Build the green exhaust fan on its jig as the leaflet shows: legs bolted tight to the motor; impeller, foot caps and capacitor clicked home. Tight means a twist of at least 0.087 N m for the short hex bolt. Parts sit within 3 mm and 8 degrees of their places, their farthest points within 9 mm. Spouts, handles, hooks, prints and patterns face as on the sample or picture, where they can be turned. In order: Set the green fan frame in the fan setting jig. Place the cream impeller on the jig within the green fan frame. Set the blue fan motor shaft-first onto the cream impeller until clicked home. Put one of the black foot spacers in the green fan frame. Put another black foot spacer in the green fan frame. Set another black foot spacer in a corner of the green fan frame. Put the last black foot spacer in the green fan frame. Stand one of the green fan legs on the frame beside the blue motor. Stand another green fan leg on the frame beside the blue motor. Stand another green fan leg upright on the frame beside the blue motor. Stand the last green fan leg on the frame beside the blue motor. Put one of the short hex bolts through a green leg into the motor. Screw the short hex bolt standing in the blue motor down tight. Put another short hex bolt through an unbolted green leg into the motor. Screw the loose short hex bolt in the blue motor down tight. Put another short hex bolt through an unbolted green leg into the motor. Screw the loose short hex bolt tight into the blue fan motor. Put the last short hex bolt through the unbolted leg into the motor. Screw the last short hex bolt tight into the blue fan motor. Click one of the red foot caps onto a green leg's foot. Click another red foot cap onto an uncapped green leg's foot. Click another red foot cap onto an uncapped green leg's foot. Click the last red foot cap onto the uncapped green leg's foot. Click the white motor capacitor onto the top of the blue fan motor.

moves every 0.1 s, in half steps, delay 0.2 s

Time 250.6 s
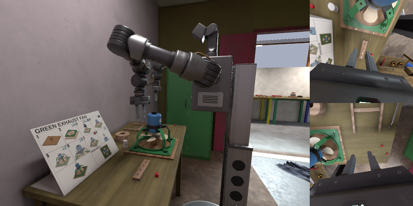C508 R502543585500600500507500600036e552454613 L479554465504600493596494473024e465460415

L490532402495460502500e509524412
L491536405495460502500e514526417
L492538408495462502500e517530416
L494544416495462502500e515538427
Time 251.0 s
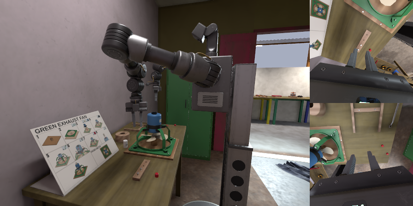C508 R502543585500600500507500600036e552454613 L477561442505600492600495504024e466465395

L496552426495460502500e513542439
L499564441495460502500e508548455
L502574454495462502500e503554468
L508584468495462502500e497562489
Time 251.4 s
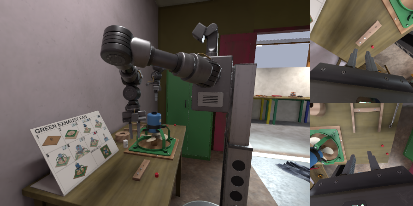C508 R502543585500600500507500600036e552454613 L476571426507599490595497531024e469472380

L510592476495460502500e494566499
L513598484496460500500e495576497
Re500500500 L512598486496462500500e500586496
L510578489497470501500
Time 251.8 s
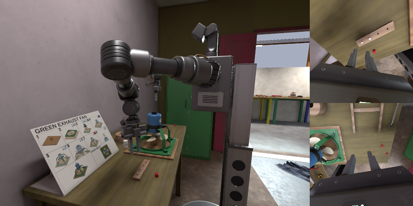C508 R502543585500600500507500600036e552454613 L477588419509599489583499556024e469484377

L508554493499480502500
L504526497
hold
L499500502
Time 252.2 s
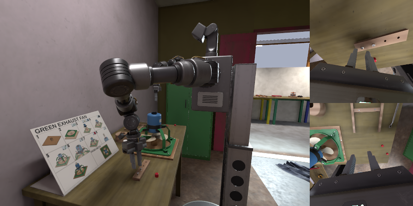C508 R502543585500600500507500600036e552454613 L479603418511599489571500571024e469498376

hold
hold
L501510503
L503520504498500499500
L504530502
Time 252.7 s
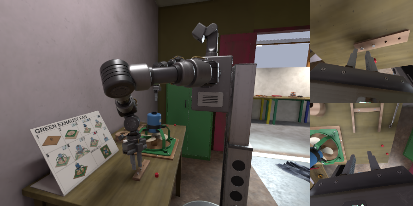C508 R502543585500600500507500600036e552454613 L479603418511599489571500571024e469499376

L503532499
L502526496
L502516496
hold
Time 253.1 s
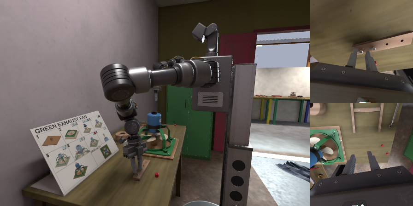C508 R502543585500600500507500600036e552454613 L479608418511599488571500571024e469502378

L502502501
hold
L500500500500500500484
hold
